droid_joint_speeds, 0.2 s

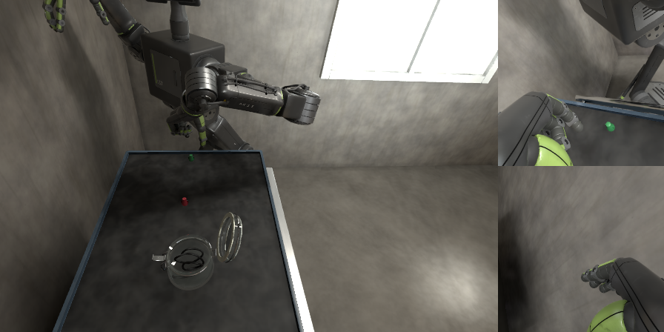R joints 149 9 -89 81 -69 98 -106, 358 43 389, 0 0 -100, 100 0 0, 96, tips 15 -12 123, 21 106 124, 4 106 125, -13 107 122, -28 104 102. L joints 4 93 17 116 136 -96 -53, 264 330 133, -15 7 -99, 4 100 6, 35, tips 15 -13 124, 15 -81 125, 6 -44 75, -10 -40 67, -21 -39 60. Torso joints 416. Camera 694 844 577, -63 -46 -63, -63 77 7

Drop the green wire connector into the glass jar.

[0.00, -0.01, 0.00, -0.01, 0.00, 0.00, 0.00, 0.00, 0.000, 0.000, 0.000, 0.000, 0.000, 0.000, 0.000, 0.000, 0.000, 0.000, 0.000, 0.000, 0.000, 0.000, 0.000, -0.49, 0.42, -0.05, 0.55, 0.39, 0.65, -0.36, 0.64, 0.000, 0.000, 0.000, 0.000, 0.000, 0.000, 0.000, 0.000, 0.000, 0.000, 0.000, 0.000, 0.000, 0.000, 0.000, 0.000]
